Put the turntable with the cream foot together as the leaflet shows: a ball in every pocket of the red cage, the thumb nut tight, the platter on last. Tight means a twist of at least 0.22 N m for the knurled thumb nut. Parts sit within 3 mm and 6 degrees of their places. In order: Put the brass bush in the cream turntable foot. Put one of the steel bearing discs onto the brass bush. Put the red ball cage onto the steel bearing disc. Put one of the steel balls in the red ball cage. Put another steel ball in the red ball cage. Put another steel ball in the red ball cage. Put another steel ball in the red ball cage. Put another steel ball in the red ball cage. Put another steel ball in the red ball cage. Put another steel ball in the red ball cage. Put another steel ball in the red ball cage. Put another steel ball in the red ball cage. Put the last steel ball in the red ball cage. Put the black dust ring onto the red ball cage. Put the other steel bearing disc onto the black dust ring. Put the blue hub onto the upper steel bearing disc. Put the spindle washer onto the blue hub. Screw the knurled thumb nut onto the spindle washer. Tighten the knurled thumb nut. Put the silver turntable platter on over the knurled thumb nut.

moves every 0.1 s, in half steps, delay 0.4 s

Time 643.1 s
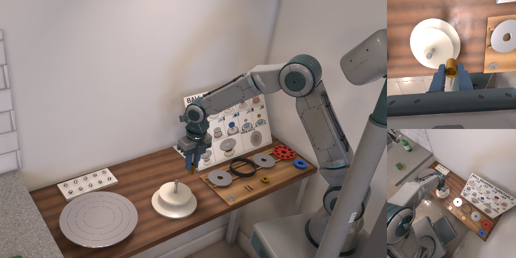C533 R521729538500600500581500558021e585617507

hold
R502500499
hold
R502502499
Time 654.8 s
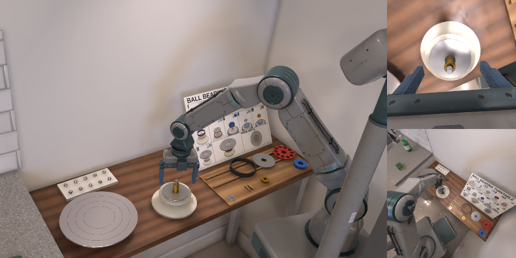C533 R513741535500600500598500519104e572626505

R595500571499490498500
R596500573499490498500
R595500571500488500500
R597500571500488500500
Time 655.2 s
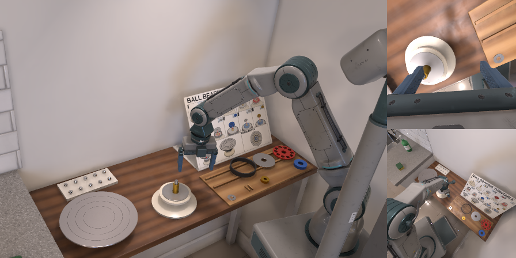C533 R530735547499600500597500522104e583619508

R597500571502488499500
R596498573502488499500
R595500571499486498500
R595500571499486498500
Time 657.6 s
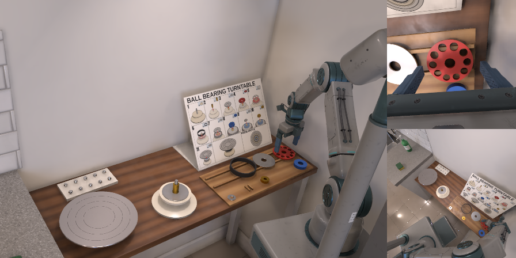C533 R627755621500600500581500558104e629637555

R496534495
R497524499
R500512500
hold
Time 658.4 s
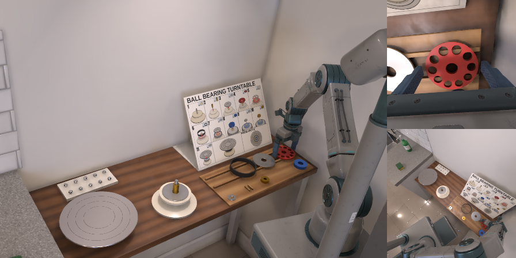C533 R626761620500600500581500558107e628640557

hold
hold
R502490499
R502472499500500500494
R506446493500504500500
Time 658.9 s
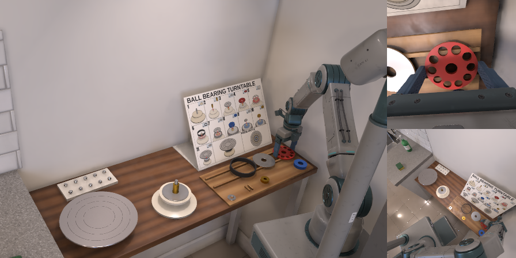C533 R626761620500600500581500558095e628640557

R511420480500512500500
R523412459500526500500
R535420436498540501500
R546438421498552501500
R552452411498556501500
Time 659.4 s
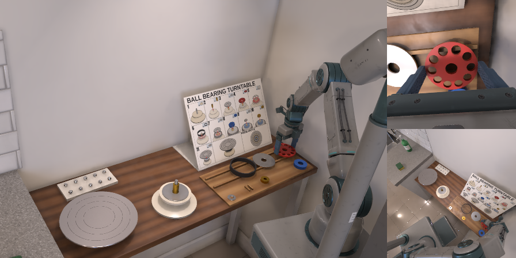C533 R626756620500600500582500558095e629637555

R554464404498558501500
R556474400498560501500
R556484400500558500500
R556490400500558500500
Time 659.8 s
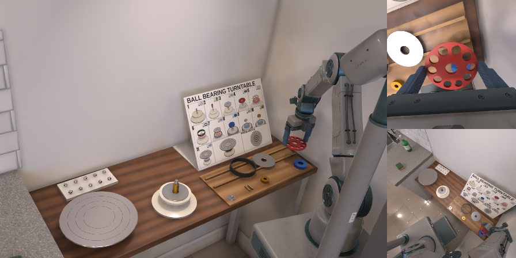C533 R633740608500600500594500535095e630623541

R557494402498550501500
R556496405498538501500
R548504420498524501500
R530514445499512498500
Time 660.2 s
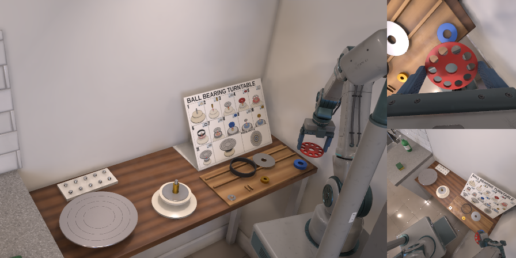C533 R644734588500600501600500494095e632612527

R516516473
R505510491
hold
hold
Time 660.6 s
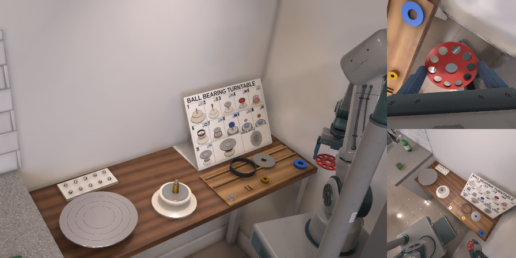C533 R655733569499600500594501466095e635607516

hold
B500500502
B500500507
B500500516
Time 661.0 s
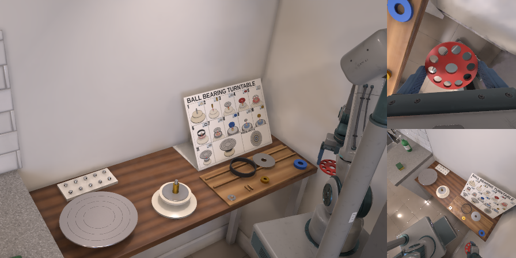C533 R657735566500600500593500464095e636607516

B500500527
B500500536
B500500544
B500500551
R498500501 B500500558
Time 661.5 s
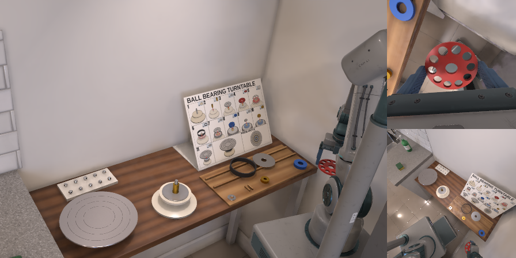C533 R656735566500600500594500466095e635607516

B500500564
B500500570
R499498498 B500500576
B500500580
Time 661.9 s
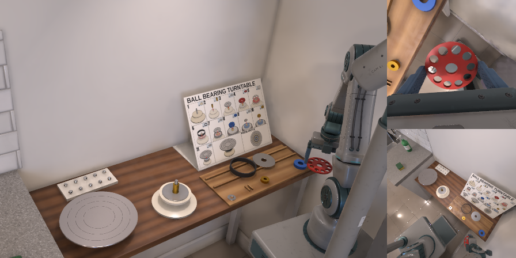C533 R643735567500600500597500477095e629607515

B500500584
B500500586
B500500588
B500500589
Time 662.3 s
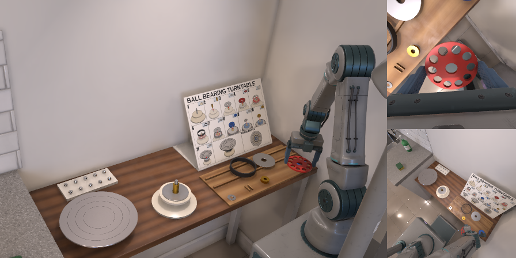C533 R623735567500600500600500497095e619607513

B500500589
B500500587
B500500585
R500500500 B500500582
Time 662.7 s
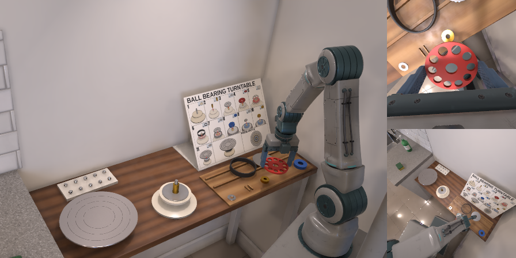C533 R599735560500600500598500521095e608607506

B500500578
B500500573
B500500567
B500500561
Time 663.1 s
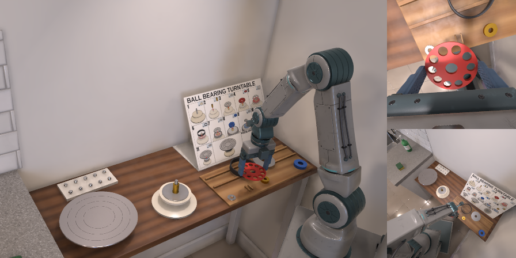C533 R575735546500600500589500547095e597607495

B500500553
R501500502 B500500546
B500500537
B500500529
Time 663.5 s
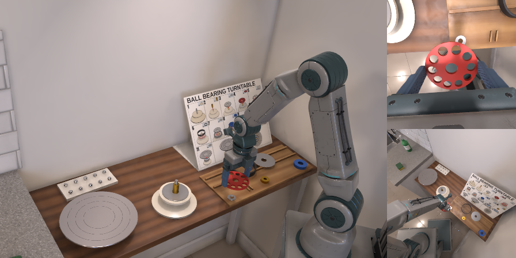C533 R561735533500600500579500562095e593607489

B500500520
B500500512
R501500502 B503500504
B512500500
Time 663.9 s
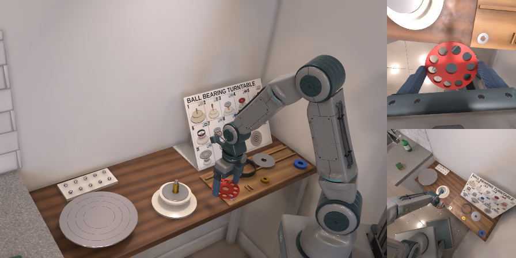C533 R552735522500600500569500572095e590607483

B526500499
B540500499
B552500499
B560500499
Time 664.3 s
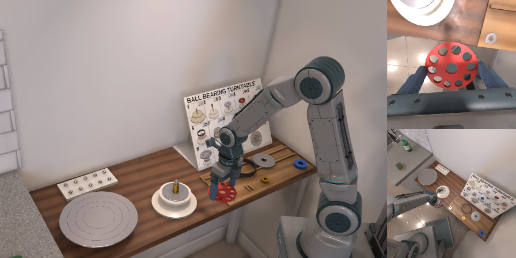C533 R550735518500600500566500575095e589607481

B563500499
B563500499
B559500499
B551500499
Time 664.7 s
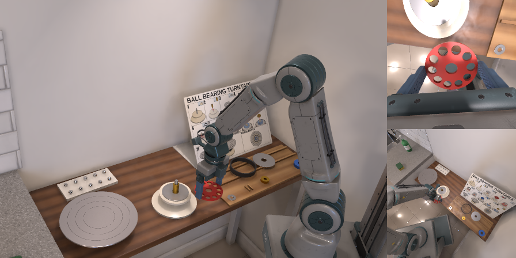C533 R536735519500600500566500575095e574607481

B540500500
B526500500
hold
hold
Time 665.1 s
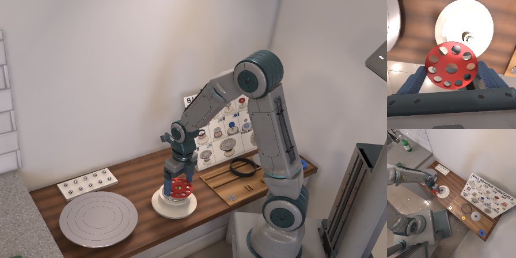C533 R510735519500600500567500575095e549607481

hold
hold
hold
hold
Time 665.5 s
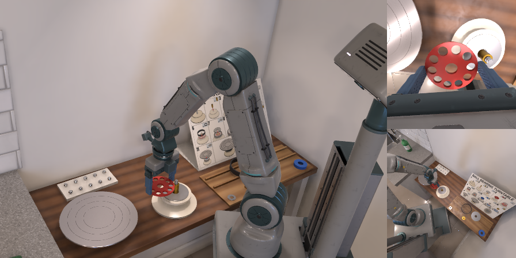C533 R498735519500600500567500574095e537607481

hold
R510500513500502500500
R521502528500506500500
R538502547500516500500
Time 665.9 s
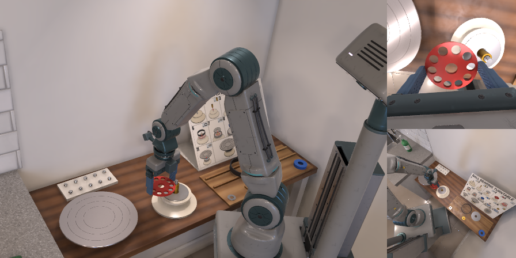C533 R499735519500600500567500575095e537607481

R547504560500526500500
R552504567500530500500
R550504563500528500500
R540502550502520499500
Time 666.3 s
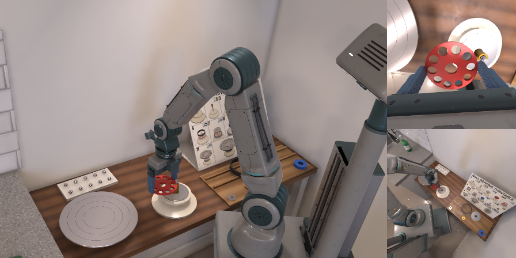C533 R501735522500600500568500573095e538607482

R526500534502510499500
R513500518
R505500506
hold
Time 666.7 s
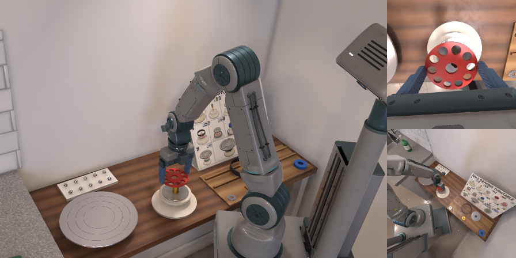C533 R510736534500600500581500559095e538608488

hold
R495500489
R490500478
R487500471
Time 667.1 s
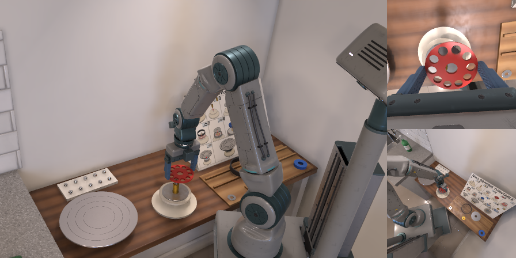C533 R514736539500600500583500555095e539608490

R489502474
R494512485
R498524495498500501500
R499530498
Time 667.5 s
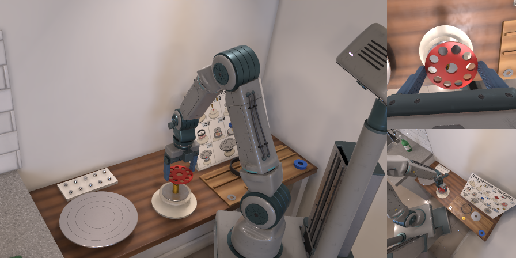C533 R513736536500600501583499556095e539608488

R500528500
R499518498
R496510500
R499504498
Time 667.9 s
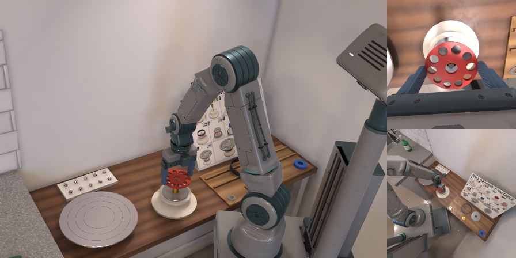C533 R511740533500600500583500556095e536609490

R504502498
R504500500
R502502504
R502520504
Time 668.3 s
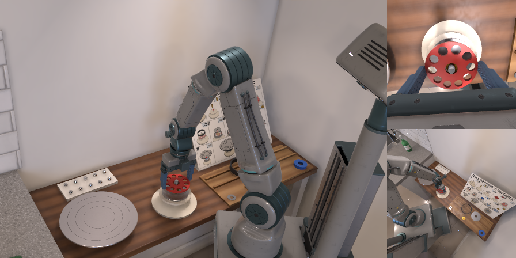C533 R511743533500600500583500556095e535610491

R500536500
R500542500
R500536500
R500522500
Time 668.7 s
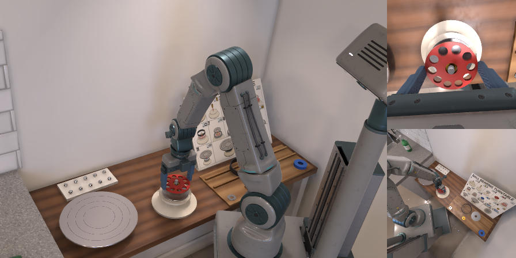C533 R511744533500600500583500556095e535610492

hold
hold
R500502500500500500510
R500502500500500500509
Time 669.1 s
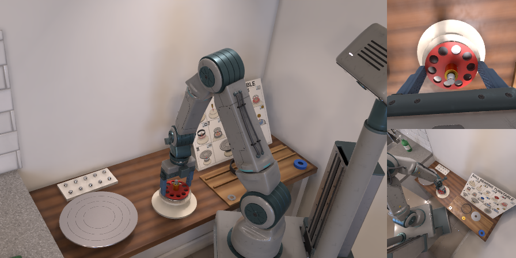C533 R511751533500600500583500556095e530614497

hold
hold
R499496498
R499478498
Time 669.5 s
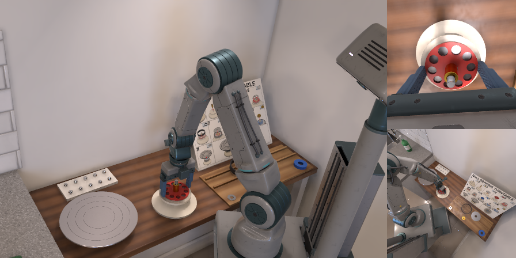C533 R511752534500600500583500556100e529615497

R500456500
R495436504
R484430509
R458444523501500502500
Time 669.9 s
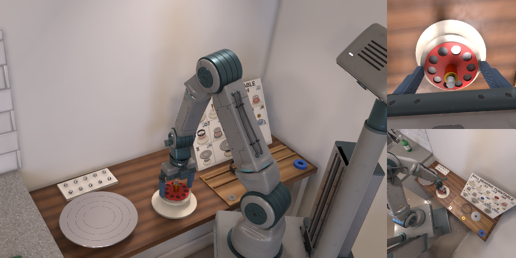C533 R511752533500600500583500556104e530615497

R430462540503500501500
R411480551505500502500
R406492555506500504500
R406498555508500508500
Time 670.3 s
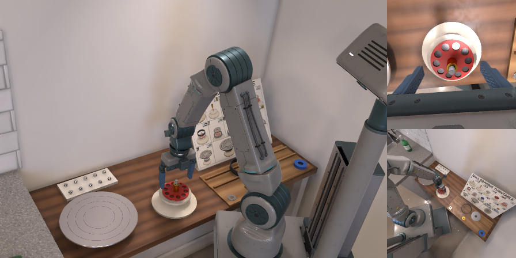C533 R510741534500600500583500556104e535610490

R405500557510500507500
R403504556510500507500
R404508556510500507500
R407512557510500507500
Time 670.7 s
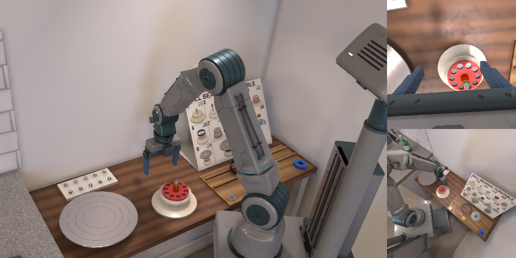C533 R494735544498600503583499556104e529613491

R407516557510500507500
R408526554510500507500
R412538552510500507500
R425556544507500506500
